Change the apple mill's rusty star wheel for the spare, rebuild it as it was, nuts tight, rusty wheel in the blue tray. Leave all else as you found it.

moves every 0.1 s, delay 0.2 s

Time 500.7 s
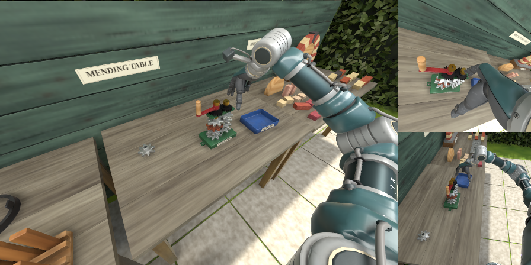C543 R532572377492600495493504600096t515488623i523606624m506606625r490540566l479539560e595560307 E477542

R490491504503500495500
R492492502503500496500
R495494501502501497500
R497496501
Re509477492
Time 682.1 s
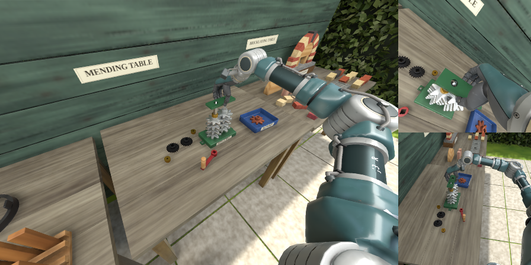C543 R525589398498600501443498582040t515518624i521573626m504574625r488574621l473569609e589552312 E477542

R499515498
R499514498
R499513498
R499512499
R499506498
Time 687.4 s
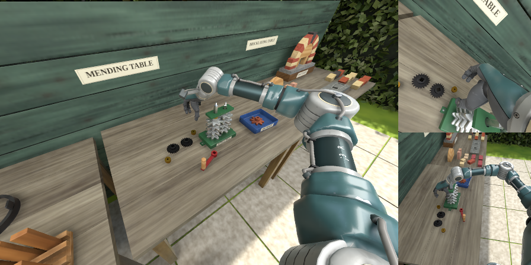C543 R489604388500600500443500582053t515513625i524583626m506581625r490540566l479539559e573553323 E477542

R488544496e489516505
R491545496e490516504
R494544497e491518503
R496539497e493517502
R499530499
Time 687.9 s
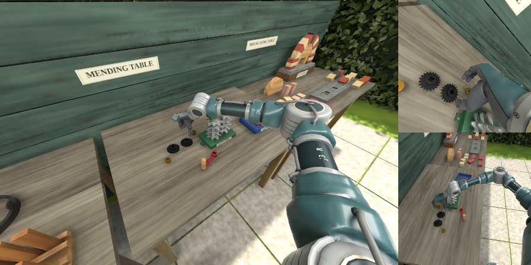C543 R483627386500600500443500582055t515511624i523582626m506582625r490540566l479539560e568562325 E477542

R500517499
R499507498
hold
hold
R500499499
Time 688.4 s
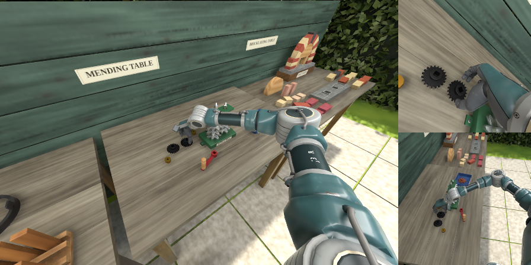C543 R483635386500600500443500582055t515511624i523582626m506582625r490540566l479539560e567565325 E477542

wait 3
R500507499500499499500t500506500i500495500m500494500
R501514500500498499500t500511500i500489500m500489500
R501514499t500512500i500488500m500488500
R500507499t500511500i500487500m500488500
R499502499t500510500i500494500m500490500
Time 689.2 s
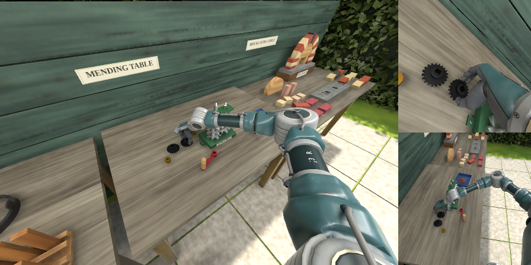C543 R483639386501600500442501581037t515521624i524572626m506572625r490540566l479539560e566567325 E477542

Rt500509500i500493500m500495500
Rt501504499i500496499m500497499
Rt502516495i499490497m500492496r500500497l500500498
Rt503528490i498485495m499486494l500500497
Rt504532487i498484494m499485493r500500497
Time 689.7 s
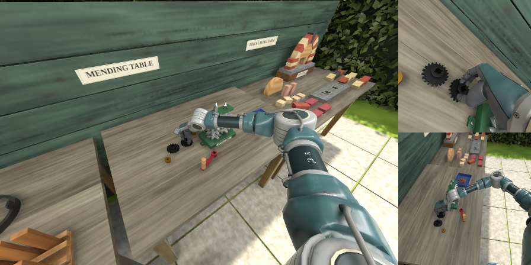C543 R483640386501600500442500581025t515525625i524565626m506565625r490540566l479539559e565567326 E477542

Rt504533487i497483494m499484493r500500497l501500497
Rr500500497
Rt504532488r500500497l501501498
Rr500500497l500500498
hold
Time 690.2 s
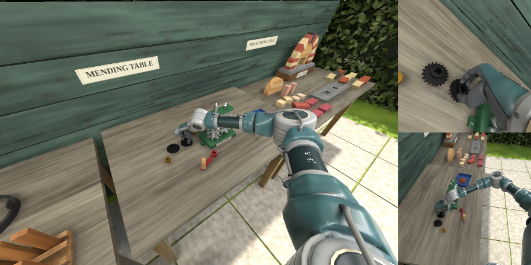C543 R483640386501600500442500581023t515527624i523564625m506564625r491540560l479540554e565567326 E477542

R501500498r500501497l500500498
R501491498
R501479499
R500462500t503531488m500485494r499501499l500501499
R501451499e505479500
R504445500e508476498
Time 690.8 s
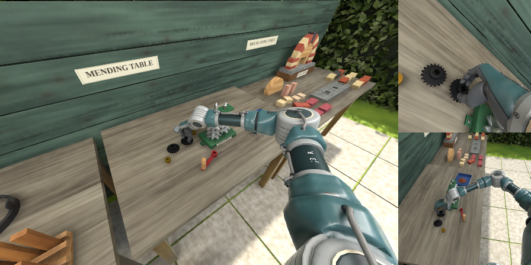C543 R484633386501600500442501582023t515527624i523564625m506564625r490541557l479540552e567564325 E477542

R507443501r500501499l500501499
R511443502
R514444503t503530489i498484495r500502499
R518446505500501500500e510480494
R521447506e509480494
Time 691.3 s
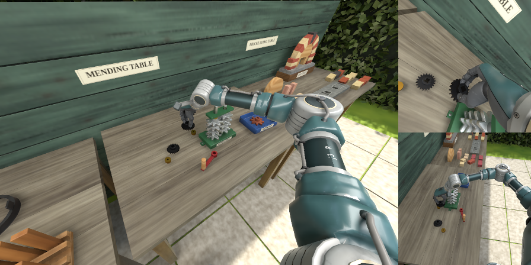C543 R488605387501600500442500582023t515527624i523564625m507565625r490542556l478541551e572554323 E477542

R525449507t503529490m499486494e510483493
R529451508t502528490i498485495
R534456510
R538460511500501500500t502527490
R542467513
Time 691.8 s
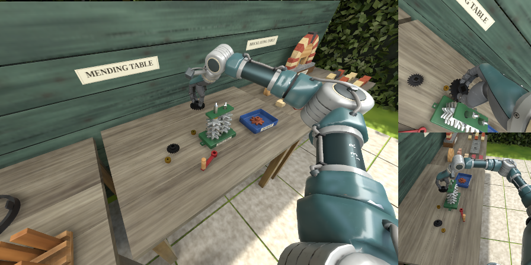C543 R502580392501600500443500582023t515527624i524564626m506565625r490543556l478541551e578545319 E477542

R545474514
R546488514e511499493
R544501513e511502494
R536517510e513508492
R526529507500501499500
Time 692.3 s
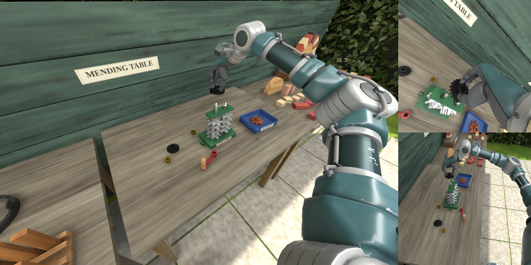C543 R524570400500600500444500583023t515526624i524564626m506565625r490543556l478541551e584544315 E477542

R514529503
R505522501
R500511499
hold
hold
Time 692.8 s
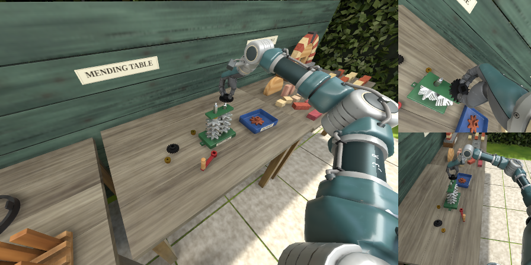C543 R532583402501600500444501583023t515526624i524564626m506565625r490543556l478541551e587549313 E477542

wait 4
R499504498500501501500
R499510499501501502500
R500513499501501501500
R500511499
R500510498
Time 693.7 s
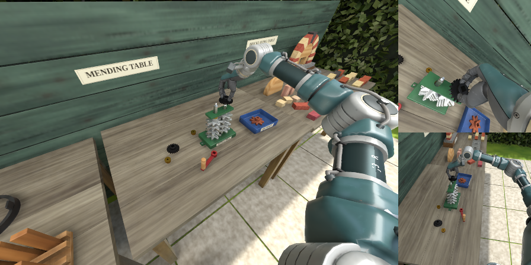C543 R532586402499600500445499584023t515526624i524564626m506565625r490543556l478541551e588551313 E477542

R499509498
R499509498
R499509498
R500510499
R499508499
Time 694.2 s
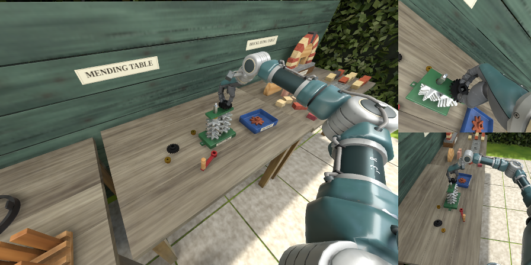C543 R532592402500600501445499584023t515526624i524564626m506565625r490543556l478541551e589552312 E477542

R499504498
R499500498
hold
hold
Rt502514496i499492498m500493497
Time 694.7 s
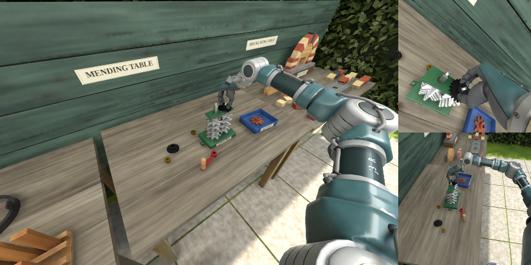C543 R532595402500600501445499584023t514526624i524564626m506565625r490543556l478541551e589553312 E477542

Rt501500500i500499500m500499500
Rt500499500i500501500m500501500
Rt500499500i500502500m500502500
Rt500499500i500502500m500502500
R499498498t500498500i500503500m500503500
R499490498t500493500i500508500m500508500r500498504l500500502
R497480497t500488500i500513500m500513500r500499503l500499503
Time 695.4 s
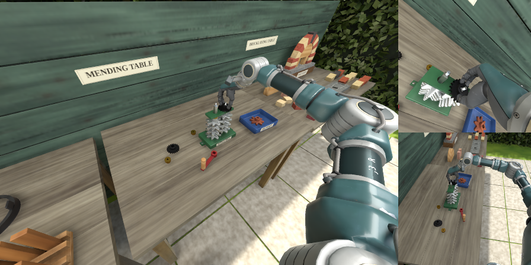C543 R532594402500600501445499584028t515524624i524567626m506567625r490543556l478541551e589553312 E477542

R488472494t500489500i500513500m500512500r500498507l501498506
R477471489t500494500r500500504e493487504
R463478483r500500504l500500503
R454487479r500500502l500500502
R449498477r500500502l500500502
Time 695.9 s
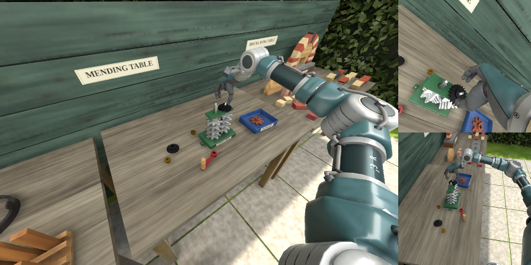C543 R526584400499600501445499584055t515512624i524582626m506581626r490541562l479539557e587548314 E477542

R449505478
R450513478r500499501e483499511
R451517478500499500500r500499501l501500501e480498512
R452522478
R454526479
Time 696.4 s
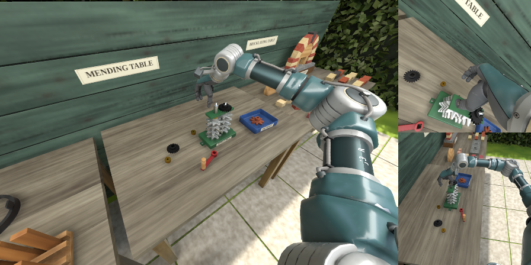C543 R500586389500600501445499584055t515511624i524582626m506582626r490541565l478539559e578547319 E477542

R457531481r500500501
R460535482
R464540483
R467543485e476513510
R472546488500500500500
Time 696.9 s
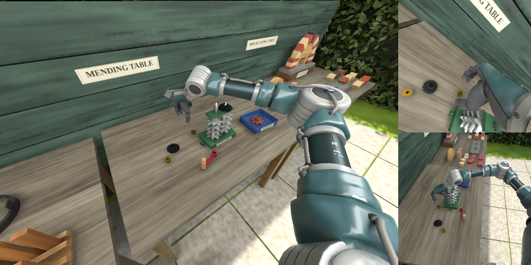C543 R479601380500600501445500583055t515511624i524582626m506582626r490541566l479539560e567552325 E477542

R477548490
R484550492
R489548494500499500500
R494537496
R497525497500500500500
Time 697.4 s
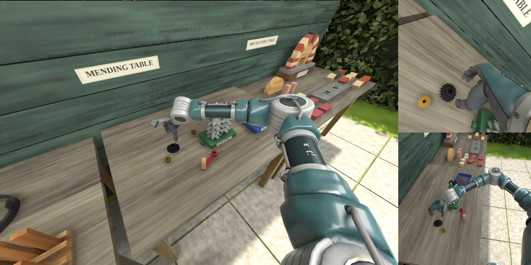C543 R467625375500600500445500583055t515511624i524582626m506582626r490541566l479539560e558562329 E477542

R499512499
Re499499500
hold
hold
hold
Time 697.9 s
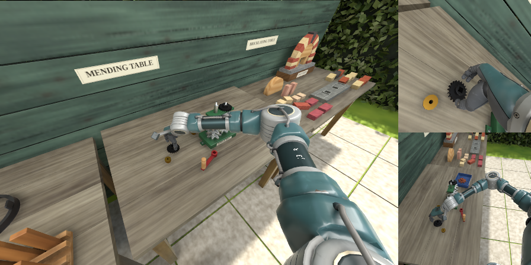C543 R466635375500600500444500583055t515511624i524582626m506582626r490541566l479539560e556565329 E477542

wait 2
R500507499t500506500i500495500m500494500
R500514500500499500500t500511500i500489500m500488500
R500515499t500512500i500488500m500488500
R500508499t500511500i500487500m500487500
R500503499t500510500i500493500m500494500
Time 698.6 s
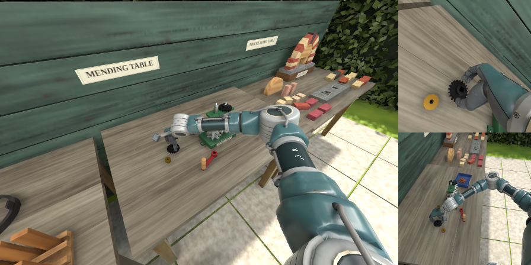C543 R466639375500600500443500582040t515519624i524575626m506574626r490541566l479539560e556567329 E477542

Rt500509500i500492500m500494500
R500502499500500499500t501504499i499496499m500496499
Rt502516495i499491497m499490496r500500498l500500498
Rt503527490i498486495m499485493r500500497
Rt503531488i498486495m499484493l500500497
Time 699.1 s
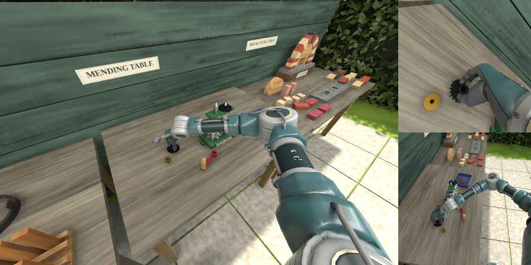C543 R466640375500600500443500582025t515525625i524564626m506566626r490541566l479539560e555568329 E477542

Rt503532488i497485495m500483493r500500497
Ri497484495r500500497l501500498
Rr500500497l501501498
Rt503531488i498485495m499483493r500500497l501501498
Rt503529489i498486495m499484493l500500498
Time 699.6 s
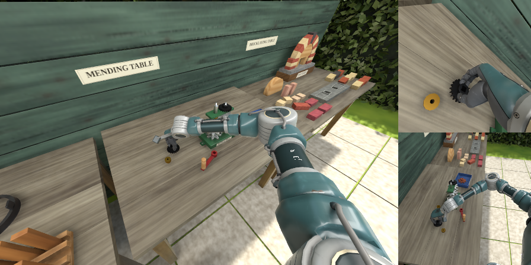C543 R466640375500600500443500582022t515527624i524563625m507565625r490540561l479540556e555568329 E477542

R500500498t503527490i498488495m499485494r500501497l500500498
R501491498t503525492i497488496m499486495l500500498
R502479499t503524492i498489496l500501498
R506463502r499501498
R512454503t502523492m499487494l500501499e514477498
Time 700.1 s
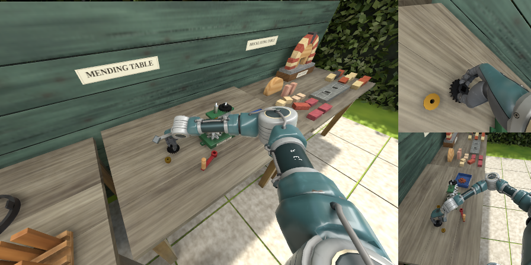C543 R466638375501600500443501582022t515527624i524563625m506565626r491541558l479540553e556566328 E477542

R519449505t502523493r499501499e519475496
R524449507
R528450509
R531452510t502525492m500487495r500501499
R533454510t502526491e523481489
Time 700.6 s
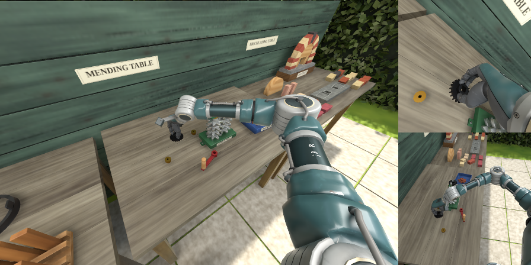C543 R475615378500600500443500582022t515526624i525562625m506564625r490542556l478541551e566555326 E477542

R534454511
R535455511t502527490i497488496m500486494
R536457512
R538460512
R539461513
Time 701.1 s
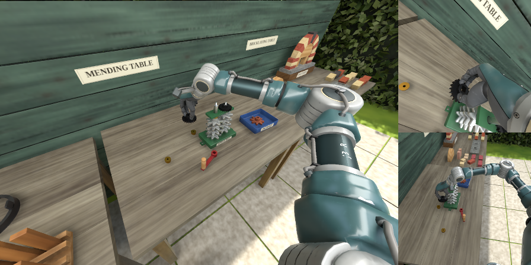C543 R492592384500600500443500582022t515527624i524563625m506565626r490543556l478542551e577547320 E477542

R540465513
R539470512e512493491
R534481510
R527492508
R517505505500501500500
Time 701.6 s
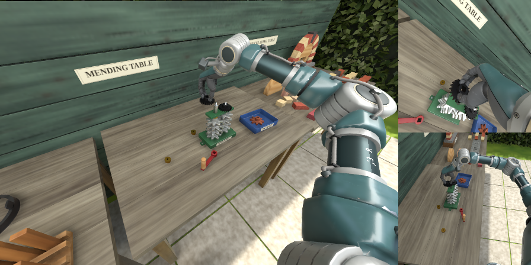C543 R512575391500600500443500582022t515527624i524563625m507565626r490543556l478541551e584544315 E477542

R510512503
R503510500
hold
hold
hold
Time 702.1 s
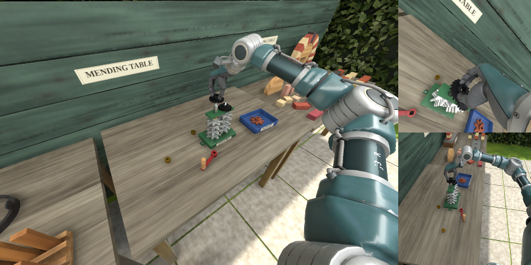C543 R519578393500600500444500583022t515527624i524563625m507565626r490543556l478542551e586546313 E477542

hold
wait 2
R499505498501501499500
R498511498502501499500
R498514498502501499500
R499512499
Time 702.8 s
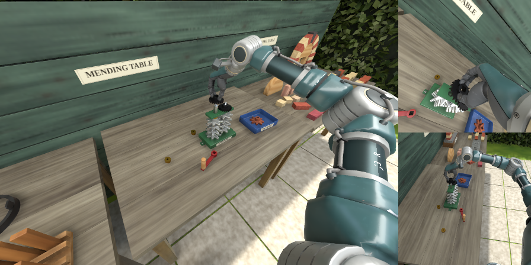C543 R519580393501600501445500583022t515527624i524563625m507565626r490543556l478541551e587547313 E477542

R499512499
R500511499
R499506498
hold
hold
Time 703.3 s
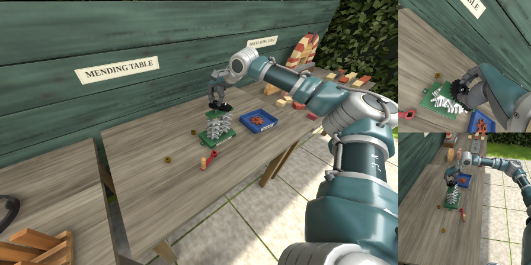C543 R519586394501600502445499584022t515527624i524563625m507565626r490543556l478542551e588549313 E477542

hold
R500505499
R500512499
R500516499
R499513498
R499510498e501499499
